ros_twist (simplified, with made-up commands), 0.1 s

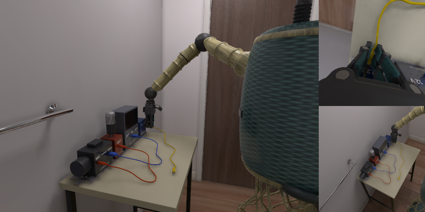R 715 -530 77, 4 1 -100, 4 100 1, 12. Base. Camera 310 733 495, 25 -95 -20, -97 -26 0

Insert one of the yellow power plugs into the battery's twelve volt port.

twist: {linear: {x: 0.036, y: 0.000, z: 0.000}, angular: {x: 0.00, y: -0.05, z: 0.00}}
gripper: {position: 0.000}
cmd_vel: {linear: {x: 0.000, y: 0.000}, angular: {z: 0.00}}
